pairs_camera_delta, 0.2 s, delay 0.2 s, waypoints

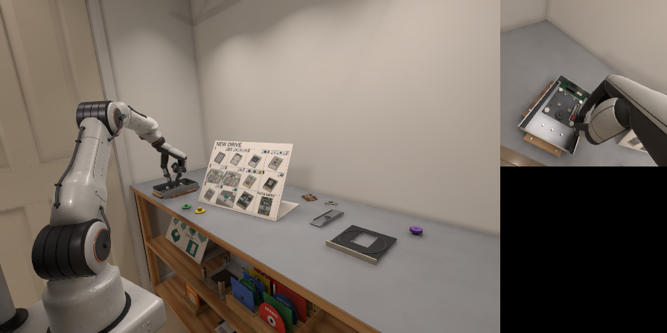R -387 59 1283, -4 98 20, 75 -10 65, 8, tips 21 45 177, 22 87 178, 9 62 106, -14 57 94, -30 56 85. Base. Camera 419, -7 -97 -23

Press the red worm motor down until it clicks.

position x=+12 y=+3 z=+17 rotation rx=+0.6 ry=+0.1 rz=-0.3 grip=+1 thumb thumb_x=+0 thumb_y=+0 thumb_z=-1 index index_x=+0 index_y=+0 index_z=+0 middle middle_x=+0 middle_y=+0 middle_z=+0 ring ring_x=+0 ring_y=+0 ring_z=+0 little little_x=+0 little_y=+0 little_z=+0 | base forward=+0 left=+0 turn_left=+0.0
